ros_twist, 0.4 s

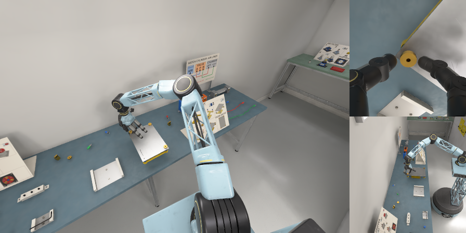R 809 200 128, 0 0 -100, -71 -71 0, 33, tips 0 -30 176, 30 124 157, 0 27 178, -30 123 159. Base. Camera 16 169 928, 68 -30 -68, -40 -92 0

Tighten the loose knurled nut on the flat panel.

twist: {linear: {x: 0.001, y: 0.004, z: 0.004}, angular: {x: 0.01, y: 0.00, z: 0.17}}
gripper: {position: 0.033}
thumb: {thumb_x: 0.000, thumb_y: 0.000, thumb_z: 0.000}
index: {index_x: 0.000, index_y: 0.000, index_z: 0.000}
middle: {middle_x: 0.000, middle_y: 0.000, middle_z: 0.000}
ring: {ring_x: 0.000, ring_y: 0.000, ring_z: 0.000}
cmd_vel: {linear: {x: 0.000, y: 0.000}, angular: {z: 0.000}}
